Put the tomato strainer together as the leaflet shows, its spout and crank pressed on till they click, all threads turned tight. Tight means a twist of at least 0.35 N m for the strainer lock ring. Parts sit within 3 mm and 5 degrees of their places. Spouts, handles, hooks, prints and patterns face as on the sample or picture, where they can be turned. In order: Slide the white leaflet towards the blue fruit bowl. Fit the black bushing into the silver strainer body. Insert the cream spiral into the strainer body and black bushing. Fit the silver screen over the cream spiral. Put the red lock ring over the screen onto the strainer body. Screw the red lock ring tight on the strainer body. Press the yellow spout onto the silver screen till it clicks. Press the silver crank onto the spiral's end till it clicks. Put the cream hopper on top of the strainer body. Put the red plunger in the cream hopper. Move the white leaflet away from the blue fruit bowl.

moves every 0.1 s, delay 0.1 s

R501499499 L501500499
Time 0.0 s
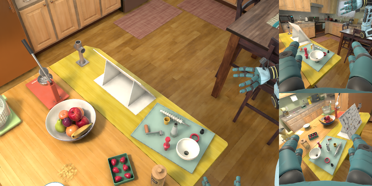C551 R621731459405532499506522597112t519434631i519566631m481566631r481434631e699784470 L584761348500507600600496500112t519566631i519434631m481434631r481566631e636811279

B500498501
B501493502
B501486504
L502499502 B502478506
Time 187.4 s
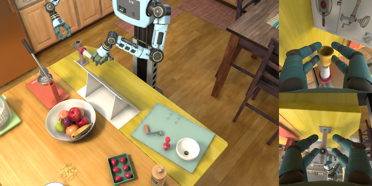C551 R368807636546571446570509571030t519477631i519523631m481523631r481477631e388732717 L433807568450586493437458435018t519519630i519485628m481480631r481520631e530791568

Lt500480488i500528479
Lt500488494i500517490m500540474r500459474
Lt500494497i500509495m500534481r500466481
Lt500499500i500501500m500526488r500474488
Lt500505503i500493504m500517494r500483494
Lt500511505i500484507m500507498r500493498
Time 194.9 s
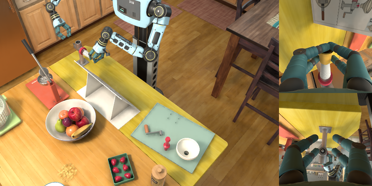C551 R368806636546571446570509571030t519477631i519523631m481523631r481477631e388732717 L427807573456589484436457436000t519510627i519502621m481480630r481519631e519790570

L503500499t500490495r500470485
Li500505498m500530485
Lm500530486r500471486
Lt500491495i500505498m500529486r500472486
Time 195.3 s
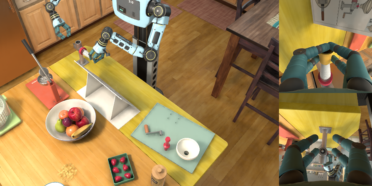C551 R367807637546571446570509571030t519477631i519523631m481523631r481477631e388732717 L427807573456589485436457436000t519510628i519502622m481480630r481519631e520790570

Lt500491496i500504499
Lm500529487
hold
L502499500t500492496m500528487r500473487
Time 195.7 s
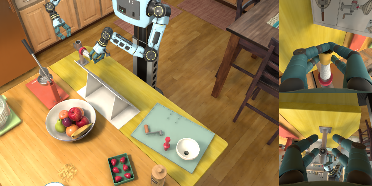C551 R368807636546571446570509571030t519477631i519523631m481523631r481477631e388732717 L428807573456589485436457436000t519510628i519501622m481480630r481519630e521790570

L502499499i500503500m500527488r500474488
L503499498t500493496i500502500m500526488r500475488
L504499497m500526489r500475489
L506499497t500494497i500501500m500525489r500476489
L506500496t500493497i500502500m500526489r500475489
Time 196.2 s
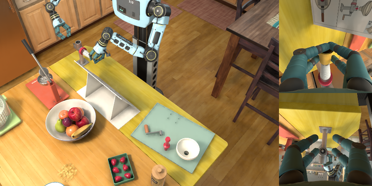C551 R368807636546571446570509571030t519477631i519523631m481523631r481477631e388732717 L428807572456589485436457436000t519511628i519501622m481480630r481519631e521790570

L506500496i500503499m500527488r500474488
L505499497t499492496
L504499498t499493496m500526488r500475488
Li500502500m500526489r500475489
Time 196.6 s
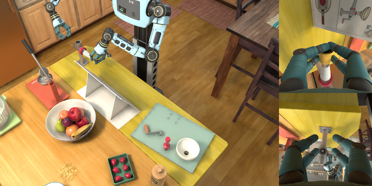C551 R368807636546571446570509571030t519477631i519523631m481523631r481477631e388732717 L430807571456589485436457436000t519510628i519501622m481480630r481519631e523790569

hold
Lt500492496i500503499m500528487r500473487
Lt500491496i500504499
Lm500529487
hold
L501500501t500492496m500528487
L500500502500499500500i500503499m500527488r500474488
L499500503500498499500t500493497i500502500m500526489
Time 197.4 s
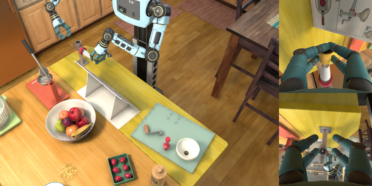C551 R368807636546571446570509571030t519477631i519523631m481523631r481477631e388732717 L430807570456589485436457436000t519510628i519501622m481480631r481519631e523790569

L498499504r500475489
L498499504
L498499504500499500500t500494496i500501500m500525489r500476489
L498500504t500494497i500500501m500524490r500477490
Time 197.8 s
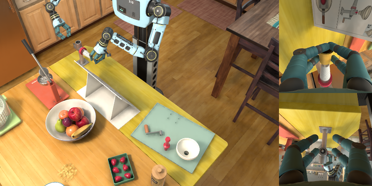C551 R367807636546571446570509571030t519477631i519523631m481523631r481477631e388732717 L429807571457589484437458435000t519510628i519501622m481480631r481519631e521790569

L498500503t500495497
L499500503t500493496i500503499m500526488r500475488
Lt500492496i500504499m500528487r500473487
Lt500491496i500505498m500529487r500472487
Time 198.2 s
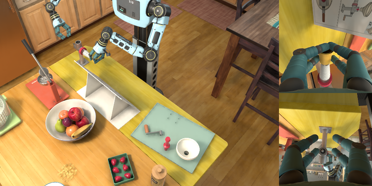C551 R368807636546571446570509571030t519477631i519523631m481523631r481477631e388732717 L428807572457589484437458434000t519511628i519501622m481480631r481519631e520790570

Lm500529486r500471486
Li500505498r500472486
Li500504499m500528487r500473487
Lt500492496
Lt500493496i500503499m500526488r500474488
Lt500493497i500502500r500475489
L500499501m500526489
hold
L500500502
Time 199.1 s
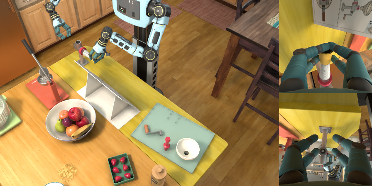C551 R368807636546571446570509571030t519477631i519523631m481523631r481477631e388732717 L428807573457589484437458434000t519510628i519501622m481480631r481519631e520790570

L500500502499500500500t500494497i500501500m500525489r500476489
L500500502m500524490r500477490
L499500503499500499500t500495497i500500501m500523490
hold
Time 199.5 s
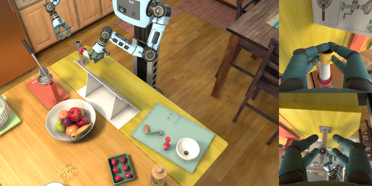C551 R368807636546571446570509571030t519477631i519523631m481523631r481477631e388732717 L427807573457589483437458434000t519510628i519501622m481480630r481519631e519790570

L499500503
L499500503t499493497i500503500m500526489r500475489
Lt499492496i500505498m500528487r500473487
hold
Lt500492496i500504499m500527488
Li500503499r500474488
Lm500526488
hold
L498500503
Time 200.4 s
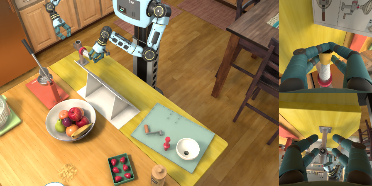C551 R368807636546571446570509571030t519477631i519523631m481523631r481477631e388732717 L427807573458589483437458434000t519511628i519501622m481480630r481519631e518790570

L498500504
L497500505
L496500506
L494500507
L493500509
L492500510
